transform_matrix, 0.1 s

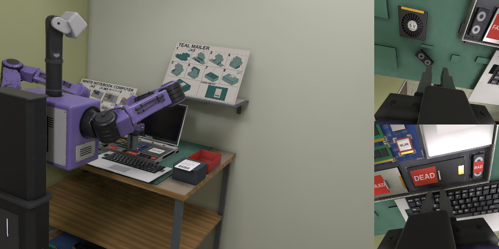R 452 -109 887, -3 -1 -100, 1 -100 1, 16. L 379 169 910, -5 0 -100, 1 -100 0, 22. Base. Camera -1002 -1055 1486, 88 40 -26, 44 -89 10
right matrix: 1.000 0.005 -0.029 0.452 0.005 -1.000 -0.013 -0.109 -0.029 0.013 -0.999 0.887; gripper: 0.016
left matrix: 0.999 0.008 -0.049 0.379 0.008 -1.000 -0.002 0.169 -0.049 0.001 -0.999 0.910; gripper: 0.022
base: 0.000 0.000 0.000

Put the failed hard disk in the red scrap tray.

right matrix: 1.000 0.005 -0.011 0.472 0.005 -1.000 -0.006 -0.045 -0.011 0.006 -1.000 0.887
left matrix: 0.999 0.008 -0.051 0.379 0.008 -1.000 0.004 0.169 -0.051 -0.005 -0.999 0.910
base: 0.000 0.000 0.001
